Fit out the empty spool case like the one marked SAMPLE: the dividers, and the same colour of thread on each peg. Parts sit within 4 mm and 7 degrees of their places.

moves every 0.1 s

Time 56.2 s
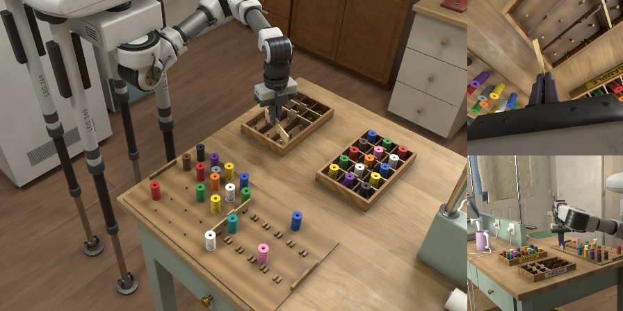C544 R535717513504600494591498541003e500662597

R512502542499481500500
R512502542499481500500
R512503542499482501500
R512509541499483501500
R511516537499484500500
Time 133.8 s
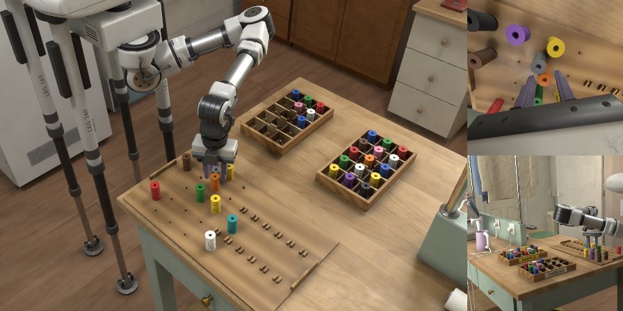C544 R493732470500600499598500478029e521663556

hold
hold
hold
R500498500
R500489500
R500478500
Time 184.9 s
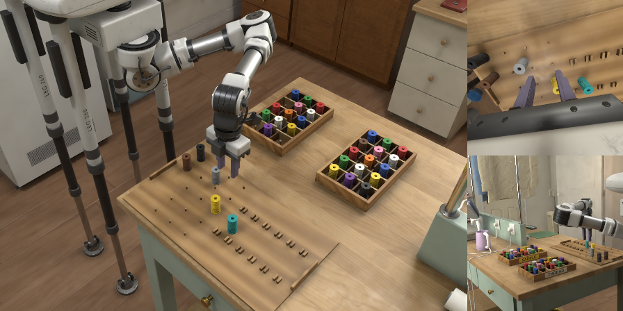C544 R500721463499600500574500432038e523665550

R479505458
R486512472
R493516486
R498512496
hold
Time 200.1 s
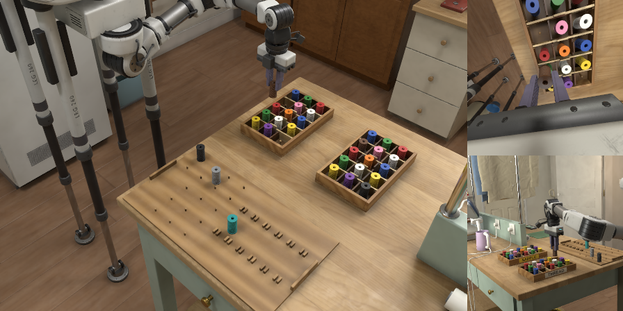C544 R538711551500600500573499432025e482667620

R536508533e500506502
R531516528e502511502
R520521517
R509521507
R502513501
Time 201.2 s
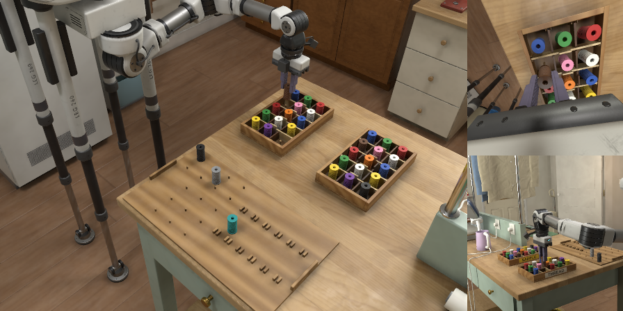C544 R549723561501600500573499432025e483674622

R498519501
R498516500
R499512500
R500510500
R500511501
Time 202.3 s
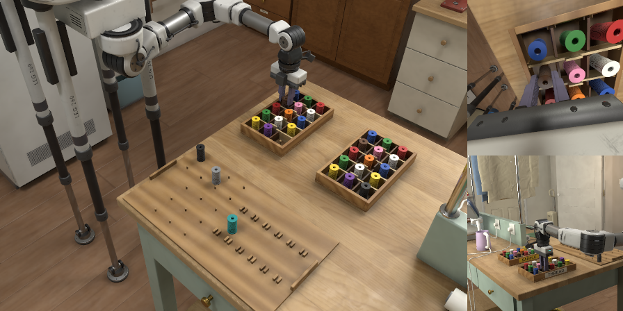C544 R548735561501600499573499432025e482680623

R500501500500500500510
hold
hold
hold
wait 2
R500495500
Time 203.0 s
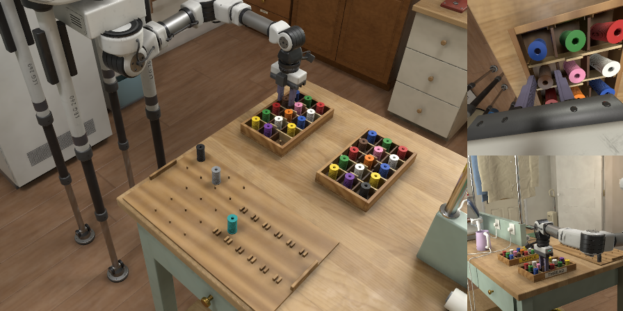C544 R548735561501600499573499432035e482680623

R500485500
R496474496500500500503
R488466489
R477471479
R466485469
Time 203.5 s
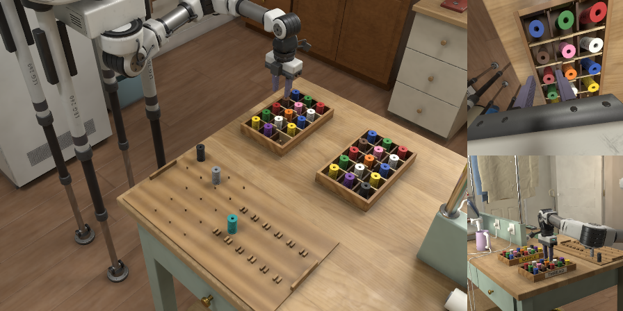C544 R541722555501600499573498432038e482674622

R460497463
R459500461
R459500462
R458500462
R458501462
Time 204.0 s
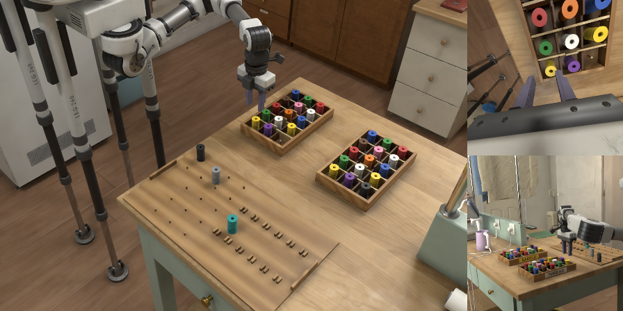C544 R519722535502600499573498432038e484670619

R458500461500499501500
R458500461
R459500462
R459500462
R458500462
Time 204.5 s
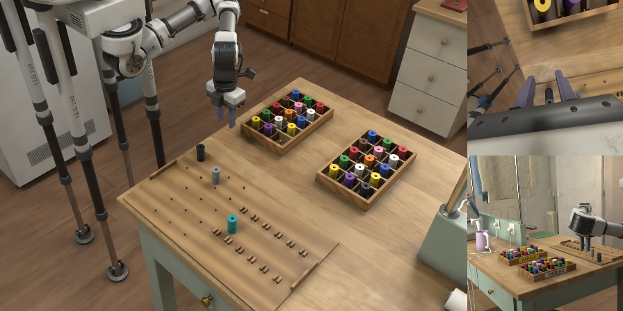C544 R497722515501600500574499433038e493665606

R459501462
R460502463500500500500
R468508471
R480515483
R492515493
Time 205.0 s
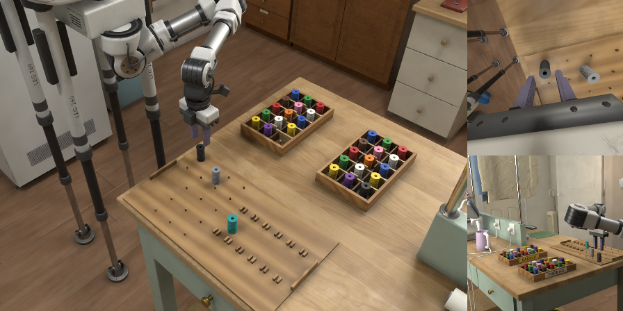C544 R481726500501600500574499432038e501660588

R498508498
hold
hold
hold
R500507501
R500515501499501500500
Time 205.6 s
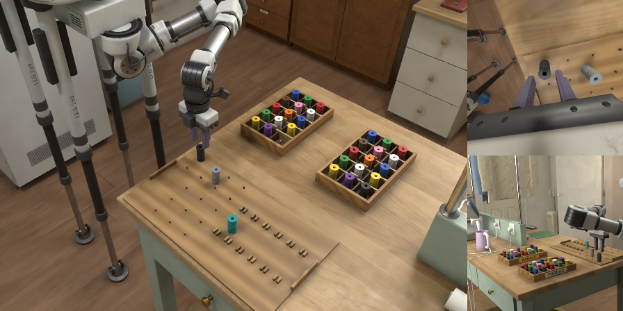C544 R481728500501600500574499432038e502661587

R501518501
R501516501
R500510500
R499504500
hold
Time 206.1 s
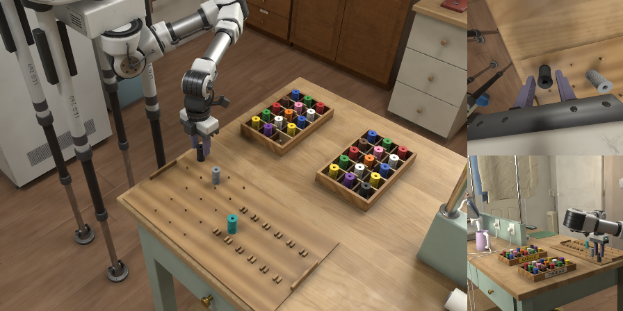C544 R481735500501600499573498432038e503664587

R500500500500500500462
hold
hold
hold
hold
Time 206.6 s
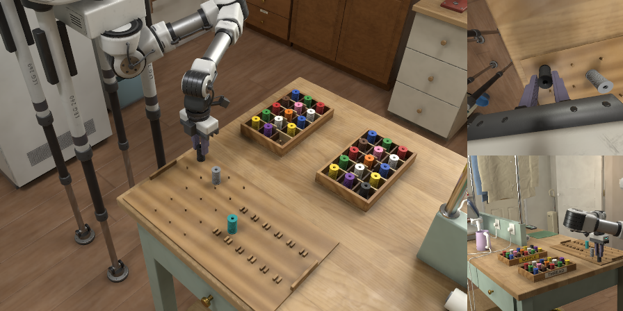C544 R481735500501600499573498432025e503664587

hold
R500498500
R500490500
R500479500
R500467500
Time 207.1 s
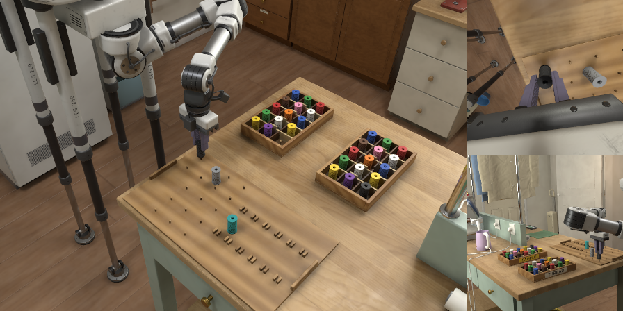C544 R481729500501600499573498432025e502662588

R501458500e496492503
R510455502e498501505
R521460505e497503508
R536475509
R547490512
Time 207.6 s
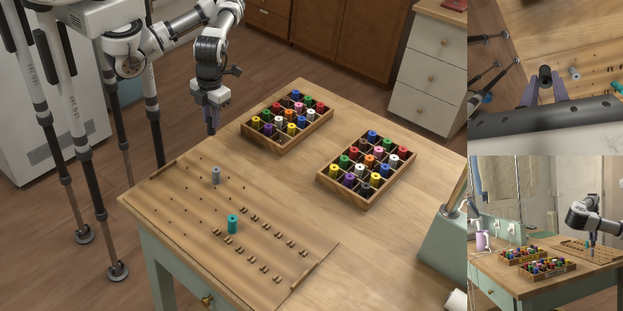C544 R492710503501600499573498432025e500661592

R553499514e495505515
R554502514e495502512
R554502514e497503508
R554502513
R554503514
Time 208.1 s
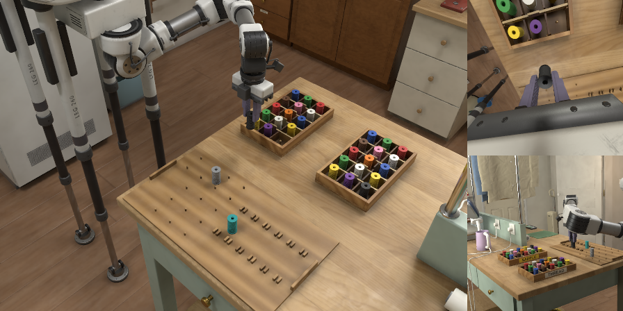C544 R520711510500600499573499432025e499665597

R553504514
R549509513
R542516510
R527521506
R512522503
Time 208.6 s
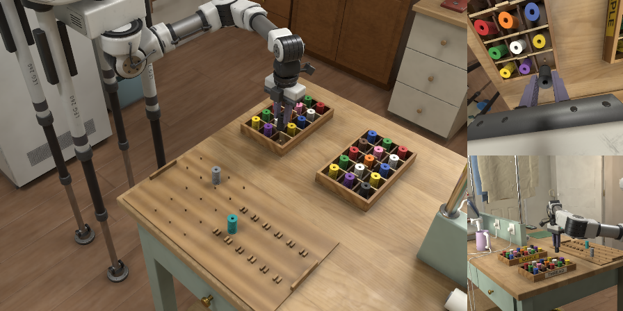C544 R541718515500600499573499432025e501670596

R503514501
R501505500
hold
hold
R499509500501500501500
R499517501
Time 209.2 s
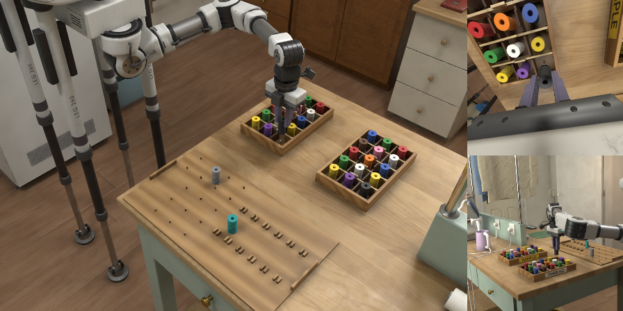C544 R541722516500600499573499432025e501672596

R500520501
R500518501
R500516500
R500515500
R500514500
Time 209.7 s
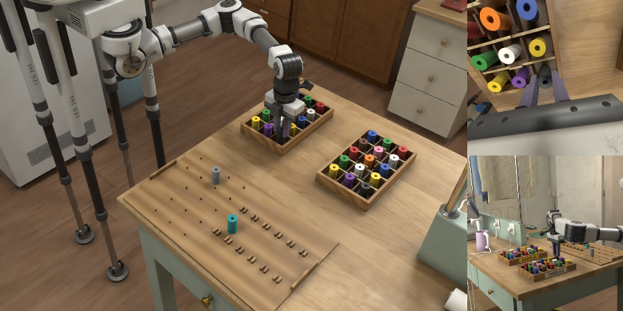C544 R541731516500600500573500432025e502677597

R500513500
R500509500
hold
hold
R500500500500500500510
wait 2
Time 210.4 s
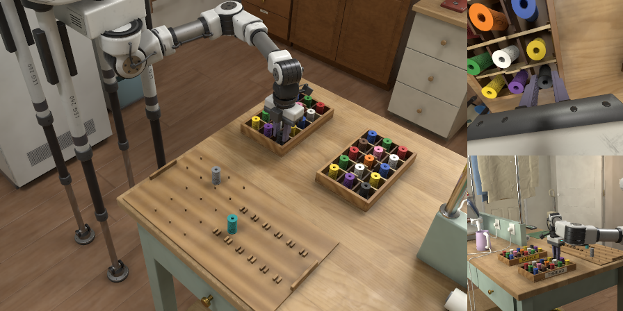C544 R541735516500600500573500432025e502679597

hold
hold
hold
R500499500
R500491500
R500480500
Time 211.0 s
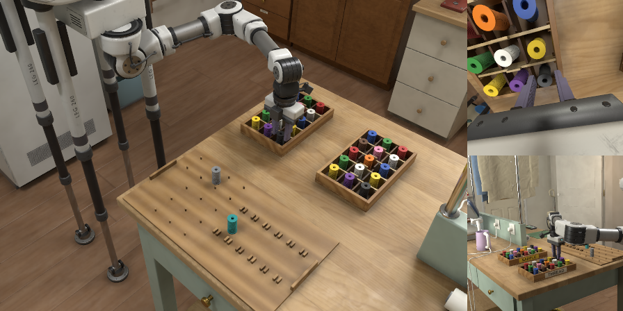C544 R541732516500600500573500432035e502678597

R500467500
R499458499500500500503
R492454495
R484456491500500500506
R474465485
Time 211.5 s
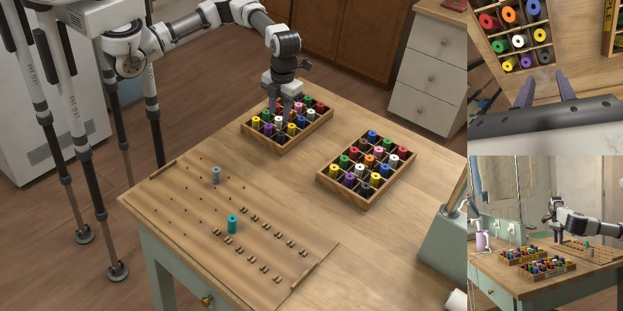C544 R536710513500600500573500432041e501667595

R465475480500500500506
R460483477
R458486477500500501503
R458488477
R460489478
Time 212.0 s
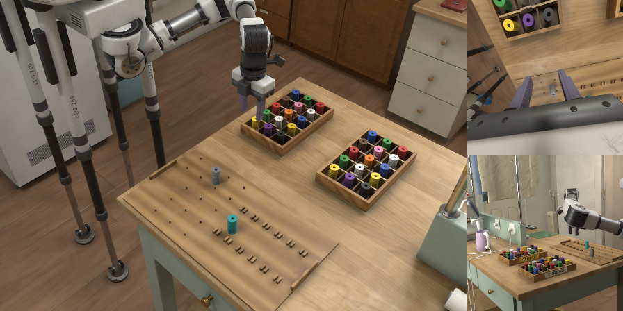C544 R515702502500600500573500432048e500660590

R468491482
R478493488
R489497494
R496500498500500500503
hold
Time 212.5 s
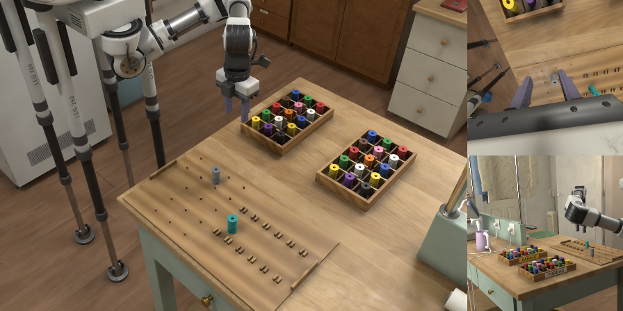C544 R507700497500600500573500432048e501656585

hold
hold
hold
hold
hold
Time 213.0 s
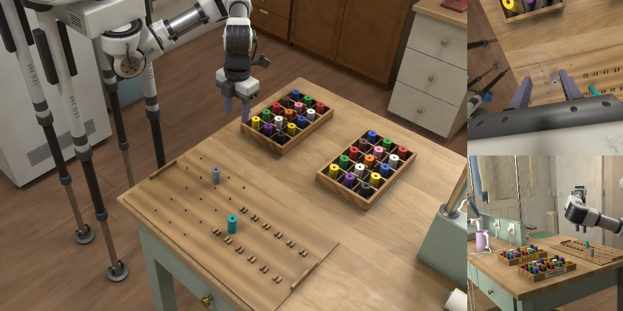C544 R507700497500600500573500432051e501656585

hold
hold
hold
hold
hold
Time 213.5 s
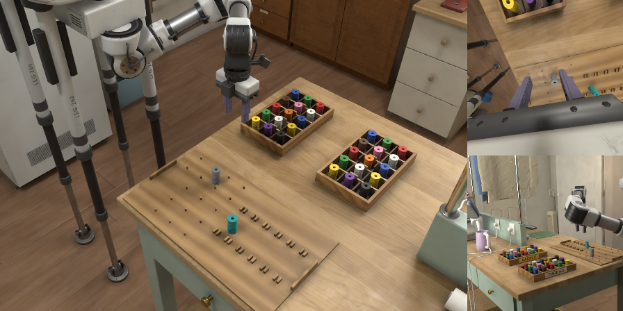C544 R507700497500600500573500432051e501656585

done
